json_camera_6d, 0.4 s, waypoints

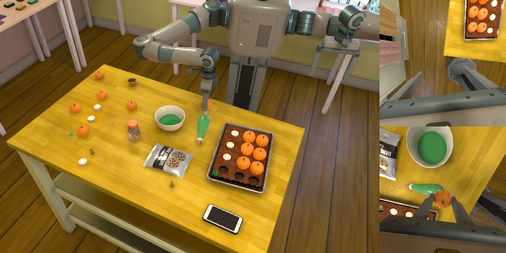R 78 -110 1466, -2 70 71, 20 -69 69, 56. L 601 -225 1308, -2 71 71, -98 -15 13, 128. Base. Camera 1075, 2 -71 -71
{"right": {"position": [0.078, -0.110, 1.466], "rotation": [-0.980, -0.156, 0.123, 0.198, -0.694, 0.692], "gripper": 0.056}, "left": {"position": [0.601, -0.225, 1.308], "rotation": [-0.195, 0.691, -0.696, -0.981, -0.149, 0.126], "gripper": 0.128}, "base": [0.000, 0.000, 0.000]}

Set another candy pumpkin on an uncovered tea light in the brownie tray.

{"right": {"position": [0.204, -0.026, 1.427], "rotation": [-0.980, -0.152, 0.127, 0.198, -0.689, 0.698], "gripper": 0.053}, "left": {"position": [0.602, -0.225, 1.308], "rotation": [-0.195, 0.691, -0.696, -0.981, -0.150, 0.126], "gripper": 0.128}, "base": [0.000, 0.000, -0.001]}
